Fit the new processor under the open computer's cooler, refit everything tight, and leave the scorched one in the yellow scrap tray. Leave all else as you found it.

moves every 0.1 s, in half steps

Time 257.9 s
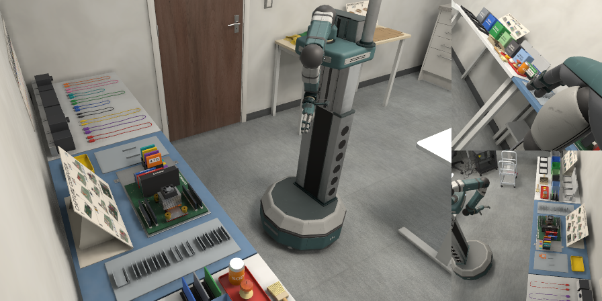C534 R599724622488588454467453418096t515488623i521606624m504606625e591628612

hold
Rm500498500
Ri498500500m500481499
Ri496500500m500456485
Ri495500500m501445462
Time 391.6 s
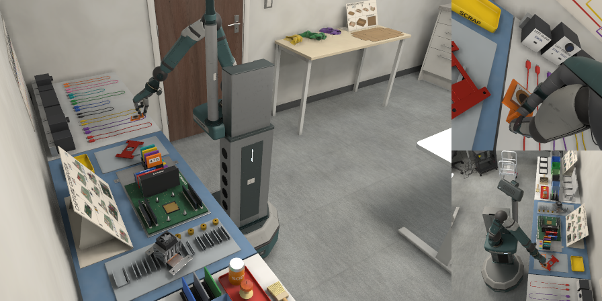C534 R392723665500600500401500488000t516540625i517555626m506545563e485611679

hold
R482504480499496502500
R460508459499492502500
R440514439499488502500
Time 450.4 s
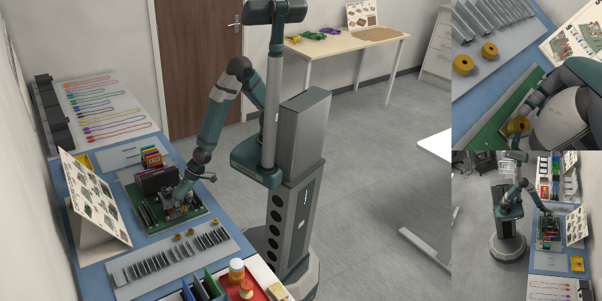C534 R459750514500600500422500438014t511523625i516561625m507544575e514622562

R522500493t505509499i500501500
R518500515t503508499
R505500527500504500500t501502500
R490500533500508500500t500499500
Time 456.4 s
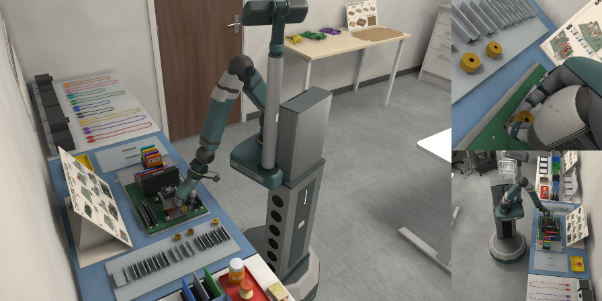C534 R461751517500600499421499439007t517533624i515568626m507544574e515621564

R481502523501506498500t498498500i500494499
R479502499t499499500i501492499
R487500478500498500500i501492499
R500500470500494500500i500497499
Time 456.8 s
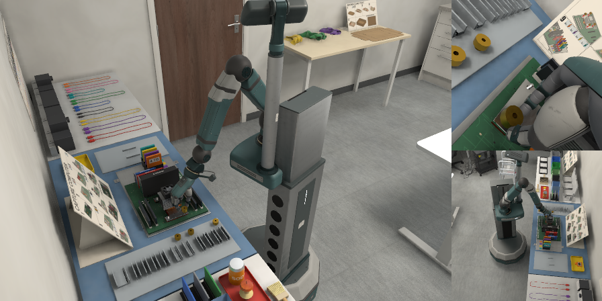C534 R457751518500600500419500441009t513529625i516561625m507544574e514622564

R513500466499490502500i500501500
R515502465499490502500t505506499
R520500480t507510498
R521498501t506512498
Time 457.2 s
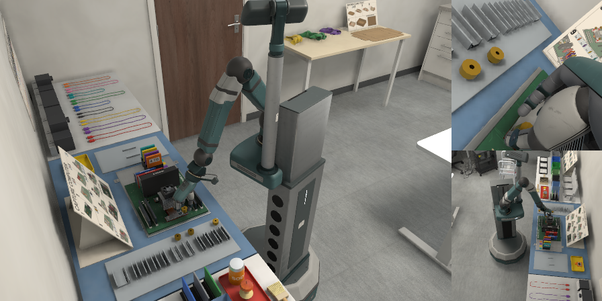C534 R460751512500600500423500437011t515527625i516562625m507544574e515622562

R513498522500502500500t503509498
R499500532500506500500t500501500
R487502534501508498500t498498501
R485502535501510498500t498497501
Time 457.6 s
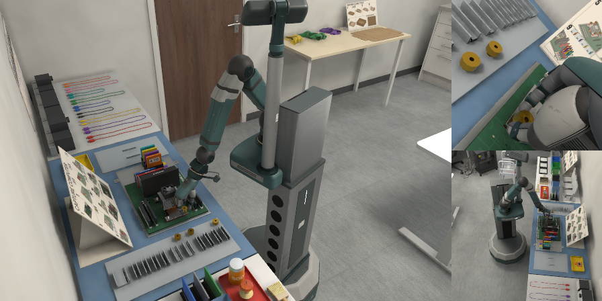C534 R461751517500600500421499439007t517534624i516568626m507544574e515621564

R481502523i499493499
R478502500t499499500i500491498
R486500480500498500500i500492498
R500500470500494500500
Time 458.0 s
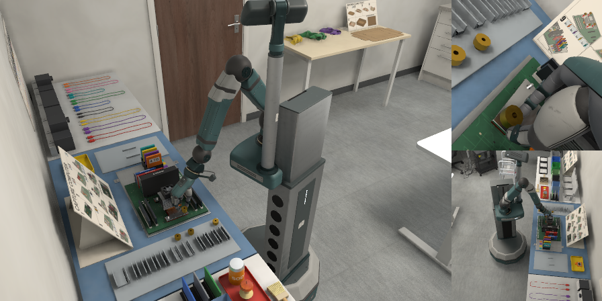C534 R457751518500600500419500441008t514529625i516561625m507544574e514622564

R511500464500490500500i500501500
R518500464500490500500t505506499
R520500480t507510499
R521498501t506512498
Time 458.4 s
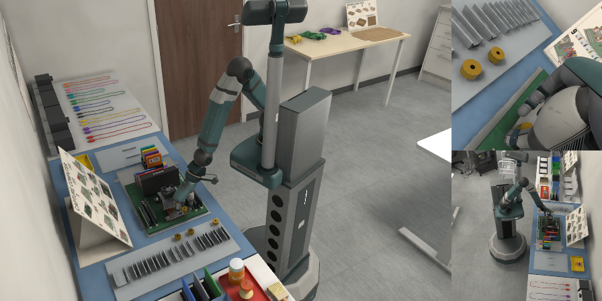C534 R460751512500600500423500437013t513525625i516561625m507544574e515622562

R513498522500502500500
R499500532500506500500t499500500
R487502534500508500500
R484502537500510500500t498497501
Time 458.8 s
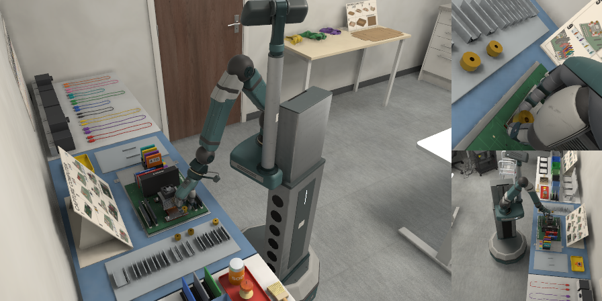C534 R461751517500600500421500439008t516533624i516567626m507544574e515621564

R481502523t499498500
R478504500i500491499
R486504480500498500500i500492499
R502502473500494500500i500497500
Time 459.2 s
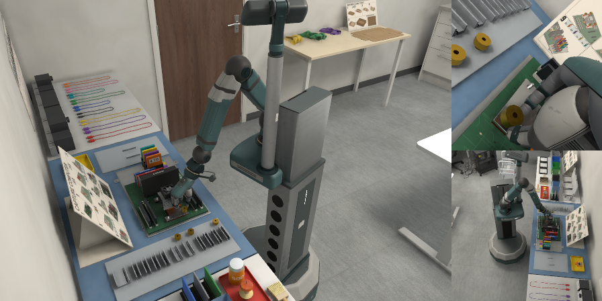C534 R457751518500600500419500441007t515530624i515562625m507544574e513622564

R511500483i500501500
R512500496t506505500
R507500503t508507500
Rt508508499
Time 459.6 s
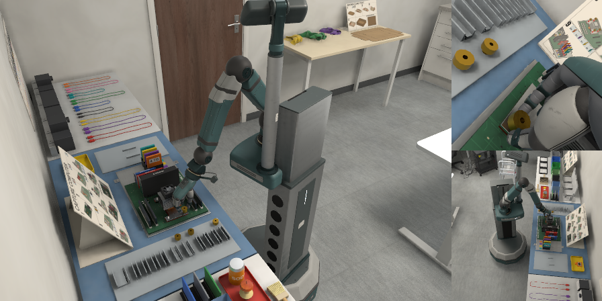C534 R459751516500600500421500439011t514528625i515563626m507544574e514622563

Rt505507499
Rt504507498
Rt501507498i500496499
Rt499511497i501491497m500500499
R500500500t499516495i502485495m500500497
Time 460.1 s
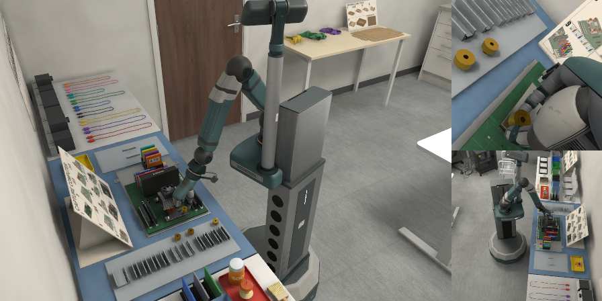C534 R459752516500600500421500439009t516529625i515563625m507544573e514622563

Rt500518494i503483494
Ri503484495m500500497
Rt501518495m500500497
Rm500500497
hold
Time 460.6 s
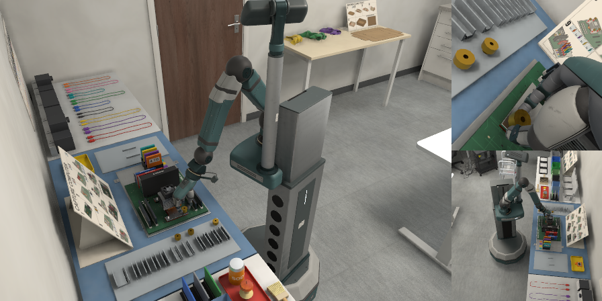C534 R459752516500600500420500439008t516530625i516563625m507544569e514622563

Rm500500497
hold
hold
Rm500500497
hold
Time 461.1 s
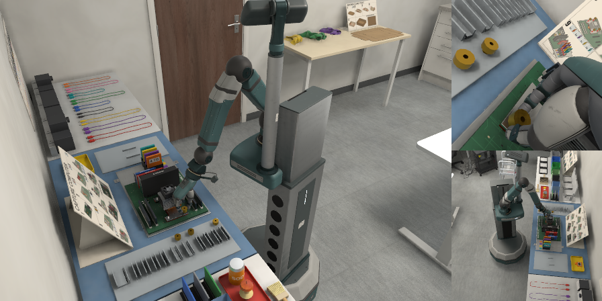C534 R459752516500600500420500439008t516530625i516563625m507544566e514622563

hold
Rm500501498
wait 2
Rt501510497i501490497m500499502
Rt500497500i500503500m500499503
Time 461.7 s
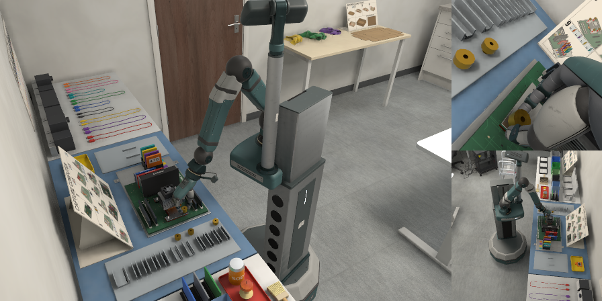C534 R459752516500600500420500439009t516530625i516563625m507545563e514622563

Rt498495500i501505500m500499504
Rt494497500i506503500
Rt488501500i511499500m500500502
Rt486506500i513495500m500500502
